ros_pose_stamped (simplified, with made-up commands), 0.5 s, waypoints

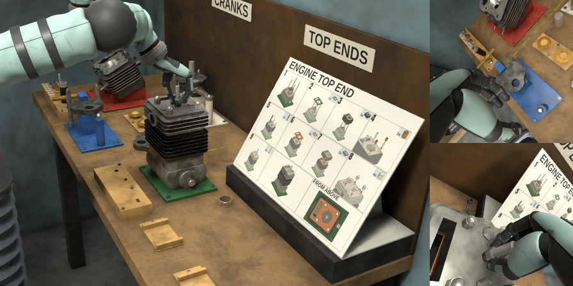R 578 -74 1008, 0 0 -100, 89 -46 0, 6, tips 10 28 104, 19 50 104, 5 44 104. L 454 230 1047, -1 -42 -91, 0 -91 42, 32, tips 13 -16 105, 20 -61 105, 5 -62 105. Base. Camera 96 -1165 1477, 42 79 -44, 89 -46 2
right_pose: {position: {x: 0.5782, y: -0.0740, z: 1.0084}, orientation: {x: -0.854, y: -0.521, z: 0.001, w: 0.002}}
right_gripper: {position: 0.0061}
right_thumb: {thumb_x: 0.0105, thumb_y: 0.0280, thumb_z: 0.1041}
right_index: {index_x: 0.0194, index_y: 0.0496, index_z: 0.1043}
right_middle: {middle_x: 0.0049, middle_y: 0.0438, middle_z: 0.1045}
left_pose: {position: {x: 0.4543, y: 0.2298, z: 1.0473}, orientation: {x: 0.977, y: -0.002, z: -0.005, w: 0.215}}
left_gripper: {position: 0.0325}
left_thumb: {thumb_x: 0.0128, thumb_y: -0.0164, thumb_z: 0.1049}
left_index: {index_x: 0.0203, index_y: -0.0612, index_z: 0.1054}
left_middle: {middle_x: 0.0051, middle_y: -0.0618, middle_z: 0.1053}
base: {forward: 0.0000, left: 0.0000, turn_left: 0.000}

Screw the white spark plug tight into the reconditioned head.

right_pose: {position: {x: 0.5791, y: -0.0720, z: 1.0098}, orientation: {x: -0.968, y: -0.250, z: 0.000, w: -0.004}}
right_gripper: {position: 0.0000}
right_thumb: {thumb_x: 0.0158, thumb_y: 0.0481, thumb_z: 0.0961}
right_index: {index_x: 0.0180, index_y: 0.0415, index_z: 0.1011}
right_middle: {middle_x: 0.0049, middle_y: 0.0388, middle_z: 0.1014}
left_pose: {position: {x: 0.4553, y: 0.2308, z: 1.0466}, orientation: {x: 0.976, y: -0.002, z: -0.005, w: 0.216}}
left_gripper: {position: 0.0326}
left_thumb: {thumb_x: 0.0124, thumb_y: -0.0161, thumb_z: 0.1049}
left_index: {index_x: 0.0205, index_y: -0.0614, index_z: 0.1058}
left_middle: {middle_x: 0.0050, middle_y: -0.0621, middle_z: 0.1052}
base: {forward: 0.0001, left: 0.0000, turn_left: 0.000}
